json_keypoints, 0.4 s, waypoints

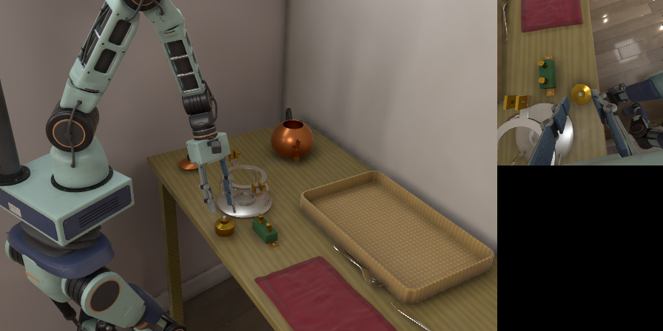R 290 -228 91, -8 -33 -94, -97 26 -1, 48. Base. Camera -641 -1032 935, 68 52 -51, 61 -79 1
{"arm": {"points": [299.4, -188.2, 204.0, 322.5, -236.6, 91.5, 256.9, -219.2, 91.0]}, "base": [0.0, 0.0, 0.000]}

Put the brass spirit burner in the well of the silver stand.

{"arm": {"points": [299.0, -196.0, 171.4, 320.9, -244.5, 58.7, 255.3, -227.2, 58.9]}, "base": [0.1, 0.0, 0.000]}
